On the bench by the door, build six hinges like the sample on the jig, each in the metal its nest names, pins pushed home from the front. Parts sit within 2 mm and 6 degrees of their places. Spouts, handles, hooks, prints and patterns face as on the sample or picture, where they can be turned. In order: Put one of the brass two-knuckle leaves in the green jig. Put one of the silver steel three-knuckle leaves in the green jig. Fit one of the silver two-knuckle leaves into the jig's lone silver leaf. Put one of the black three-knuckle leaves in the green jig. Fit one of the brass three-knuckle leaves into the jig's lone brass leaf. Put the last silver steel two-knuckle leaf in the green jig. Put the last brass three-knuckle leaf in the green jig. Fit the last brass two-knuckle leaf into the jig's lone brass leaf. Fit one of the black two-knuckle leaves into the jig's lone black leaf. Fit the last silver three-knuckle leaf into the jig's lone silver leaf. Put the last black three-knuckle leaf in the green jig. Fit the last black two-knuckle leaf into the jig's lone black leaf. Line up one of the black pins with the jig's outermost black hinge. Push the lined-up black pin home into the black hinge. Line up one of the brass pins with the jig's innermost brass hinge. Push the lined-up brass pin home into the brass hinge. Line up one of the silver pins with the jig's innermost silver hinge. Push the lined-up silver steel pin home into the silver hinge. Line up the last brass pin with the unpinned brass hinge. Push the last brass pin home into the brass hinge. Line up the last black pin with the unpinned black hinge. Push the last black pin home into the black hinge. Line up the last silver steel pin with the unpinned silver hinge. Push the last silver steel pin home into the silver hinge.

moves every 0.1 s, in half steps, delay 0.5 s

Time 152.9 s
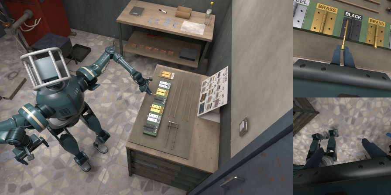C553 R367744337501600500439500421110e293706338 L522812504555582483472499404010e429746554

Le500500500
hold
hold
hold
L500500500
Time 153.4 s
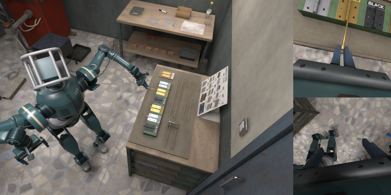C553 R367744337501600500439500421110e293706338 L517816519555582484472500404010e422746556

L500502500
L500508500500498500500
L500512500500496500500
L500512500
L502510499
L507506498
L509502496
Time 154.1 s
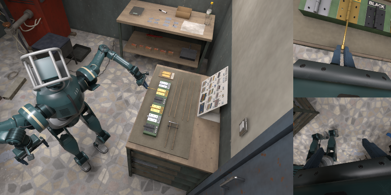C553 R367744337501600500439500421110e294706339 L517816519555582484472500404010e422745556

L511500497
L511500497
L512500495
L512500493500500500500
L514498493
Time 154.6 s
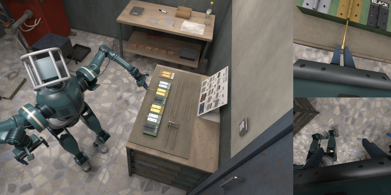C553 R367744337501600500439500421110e294706339 L518819519555582485473500404010e424746555

L514498493
hold
hold
L505498497501500498500
L502500501501500498510
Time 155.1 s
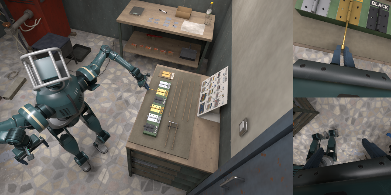C553 R367744337501600500439500421110e294706339 L520819518555582485474500404010e427746555

L502500501500500500508
L499500502500500500500
hold
L498500499499500502500
L496504501503500511500
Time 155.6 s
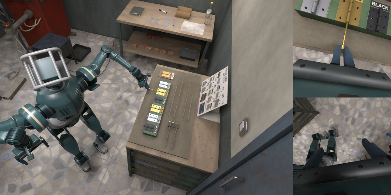C553 R367744337501600500439500421110e293706339 L521819518555582486474500403015e427746555

L491504502507502522500
L487504503508502531500
L487504503508502533500
L487504503507502529500
L489502501506502524500
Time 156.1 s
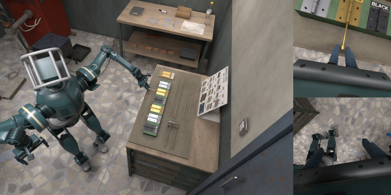C553 R367744337501600500439500421110e294706339 L521819518552584486474500403018e428745555

hold
L498500499501500504500
hold
L500500500500500500482
hold
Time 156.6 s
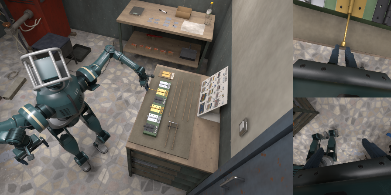C553 R367744337501600500439500421110e294706339 L517820519527596492472500404018e437743552

hold
hold
hold
hold
L504500499
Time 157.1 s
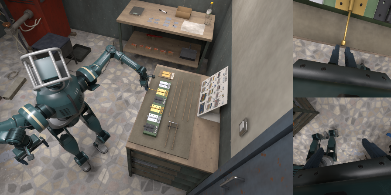C553 R367744337501600500439500421110e294706339 L517820519525596492472500404008e438743552

L509500496
L519498492
L530498489
L545496487
L550496484
L550496484
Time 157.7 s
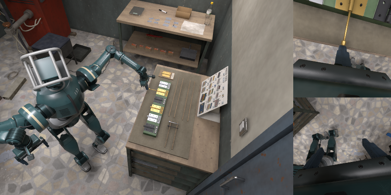C553 R367744337501600500439500421110e294706339 L518820518525596492472500404000e438743551

L550496484
L550496484
L550496482
L545496485
L538496487
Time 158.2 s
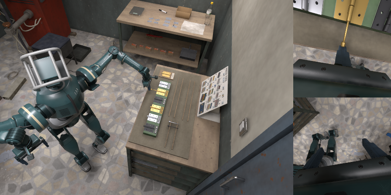C553 R367744337501600500439500421110e294706339 L524820517524597493472500404000e446744548

L528496489
hold
hold
hold
L507494496
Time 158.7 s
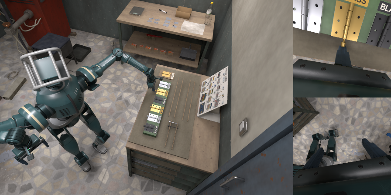C553 R367744337501600500439500421110e294706339 L533820514523597493472500404000e454745543

L499492498
L490488499
L487482501
L494468492
L504458476499500496526
L514468446498500493500
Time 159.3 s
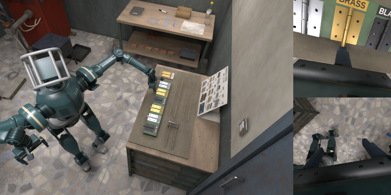C553 R367744337501600500439500421110e293706339 L534820514524597493472500404000e453744543

L521484419498500491500
L527496397499500489500
L529500388497500489500
L530500386495500488500
L532498384495500486500
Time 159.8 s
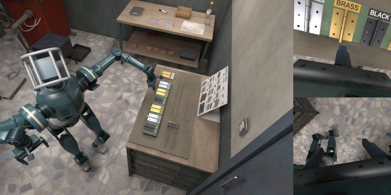C553 R367744337501600500439500421110e294706339 L533813510527596492472500404006e452744544

Re500500500 L532498386497500487500e555498442
L532500384497500487500e557494434
L532498384495500486500
L530500384495500486500
L530502386495500486500
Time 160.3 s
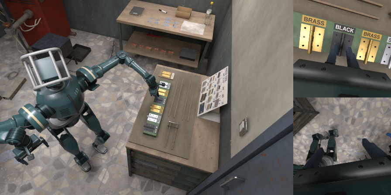C553 R367744337501600500439500421110e294706339 L540812482537592489472500404026e465745533

L529506388497502487500
L526524399497502489500
L521540419496500491500
L513536450498500493500
L507522475499500496500
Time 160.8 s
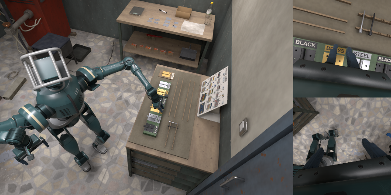C553 R367744337501600500439500421110e294706339 L549811450548587486472500404026e479746513

L502510492
hold
hold
hold
L504504501
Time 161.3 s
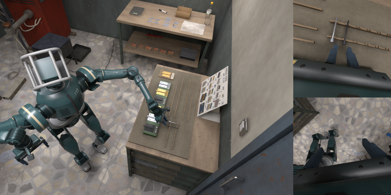C553 R367744336501600500439500421110e294706339 L555819428554582483471500404026e485750497

L508508500
L513518497
L516524496
L512520495
L507512496e501500490
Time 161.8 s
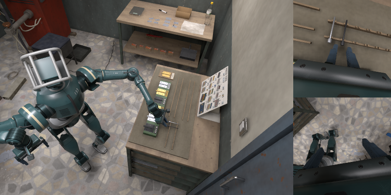C553 R367744337501600500439500421110e294706339 L555820428555582483471500404026e485751496

Le502496492
L502500501
hold
L502500501499500502474
L500500500
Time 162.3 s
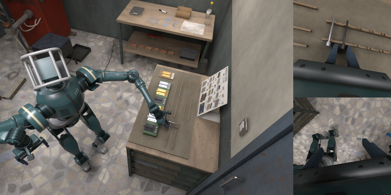C553 R367744337501600500439500421110e294706339 L558825427555582483471500404026e486753493

hold
hold
hold
hold
hold
